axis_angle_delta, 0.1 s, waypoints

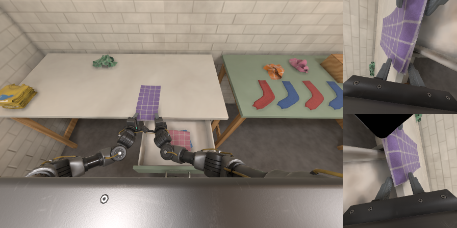R 555 99 799, 88 26 -40, 42 -1 91, 45. L 558 228 799, 90 -5 -42, -42 1 -91, 45. Base. Head 0 57. Camera 120 0 1527, 54 0 -84, 0 -100 0

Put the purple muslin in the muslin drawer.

right position: -0.1 0.0 0.1; rotation: 0.01 1.00 -0.08 0.5; gripper: 3.8
left position: -0.1 0.0 0.1; rotation: -0.05 0.99 0.09 0.2; gripper: 3.8
base: -0.1 0.0 0.0
head: 0.5 0.0
